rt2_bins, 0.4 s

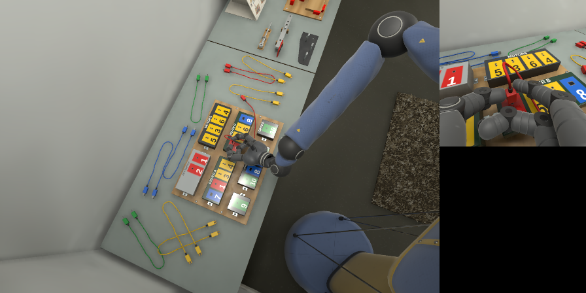R 779 179 931, 83 17 -53, 16 -98 -8, 0, tips 0 -21 166, 15 9 174, -15 -25 119. Base. Camera 486 414 2005, 28 -16 -95, -62 -79 -5

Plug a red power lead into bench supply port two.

0 129 128 125 128 128 128 255 128 128 128 128 128 128 128 128 128 128 128 128
